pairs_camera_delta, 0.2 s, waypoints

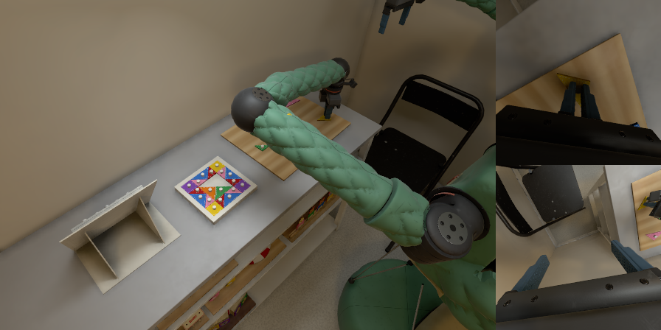R 554 -535 1277, 1 66 75, -81 44 -38, 110. L 325 -207 1363, 1 66 75, 7 75 -66, 11. Camera 912, -1 -66 -75

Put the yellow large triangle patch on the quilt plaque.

R: position x=-1 y=+0 z=+0 rotation rx=+0.1 ry=+0.0 rz=+0.0 | L: position x=-3 y=-21 z=-27 rotation rx=-0.2 ry=-0.6 rz=-0.5 grip=-3
